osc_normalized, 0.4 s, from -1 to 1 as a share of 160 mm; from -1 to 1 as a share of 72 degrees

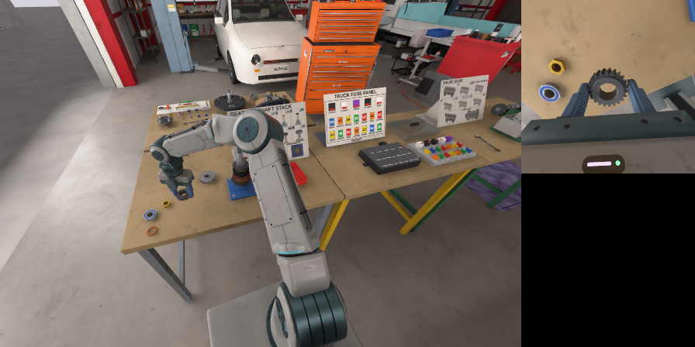R 590 249 112, 0 0 -100, -46 -89 0, 57. Camera 2 124 722, 68 -24 -69, -33 -95 0

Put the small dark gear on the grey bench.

[-0.092, 0.430, -0.362, -0.004, 0.004, 0.065, 0.16]
